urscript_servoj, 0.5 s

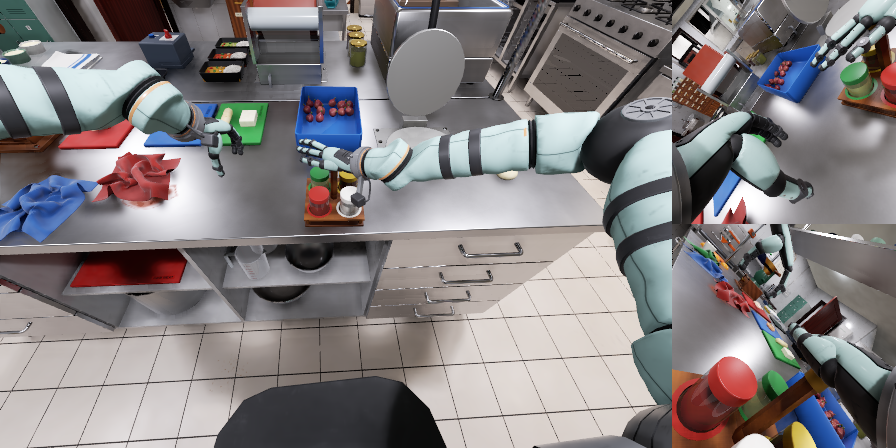R joints 93 50 -101 95 3 -18 107, 593 -26 955, 33 32 -89, 62 64 46, 24, tips 46 87 63, 22 118 84, 4 128 85. L joints 105 63 -101 96 -112 48 -149, 591 171 1013, 0 0 -100, -94 34 0, 60, tips 13 -3 104, 18 -76 105, 4 -75 105. Torso joints 249. Base. Head -6 46. Camera 131 -6 1368, 61 -7 -79, -10 -100 1
servoj([1.6261, 0.8722, -1.7672, 1.6595, 0.0534, -0.3114, 1.8688]) # right
rq_move(180) # right
set_thumb([0.046, 0.087, 0.063]) # right
set_index([0.022, 0.118, 0.084]) # right
set_middle([0.004, 0.128, 0.085]) # right
servoj([1.8410, 1.0973, -1.7612, 1.6681, -1.9462, 0.8433, -2.5963]) # left
rq_move(64) # left
set_thumb([0.013, -0.003, 0.104]) # left
set_index([0.018, -0.076, 0.105]) # left
set_middle([0.004, -0.075, 0.105]) # left
set_torso([0.249])
set_base([0.000, 0.000, 0.0000])
set_head([-0.0980, 0.7983])

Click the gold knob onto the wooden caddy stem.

servoj([1.5612, 0.8582, -1.7214, 1.6280, 0.0069, -0.2969, 1.8635]) # right
rq_move(179) # right
set_index([0.022, 0.120, 0.082]) # right
set_middle([0.004, 0.129, 0.085]) # right
servoj([1.8391, 1.0891, -1.7596, 1.6512, -1.9337, 0.8436, -2.6110]) # left
rq_move(70) # left
set_thumb([0.013, -0.005, 0.104]) # left
set_index([0.018, -0.073, 0.105]) # left
set_middle([0.004, -0.073, 0.105]) # left
set_torso([0.248])
set_base([0.000, 0.000, 0.0001])
